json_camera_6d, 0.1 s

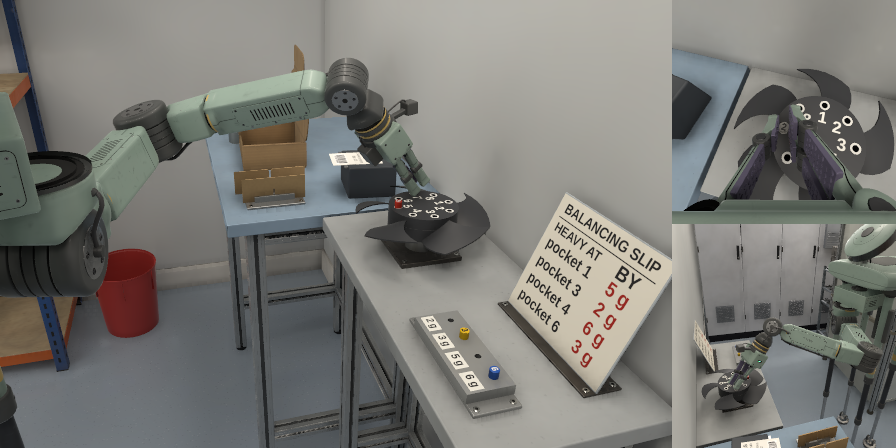R 146 -83 1071, 52 57 64, 51 40 -77, 12. Camera 535, 1 -89 -45
{"arm": {"position": [0.146, -0.083, 1.071], "rotation": [0.686, -0.724, 0.080, 0.507, 0.396, -0.766], "gripper": 0.012}}

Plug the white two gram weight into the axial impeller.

{"arm": {"position": [0.146, -0.082, 1.071], "rotation": [0.691, -0.718, 0.084, 0.507, 0.398, -0.765], "gripper": 0.022}}
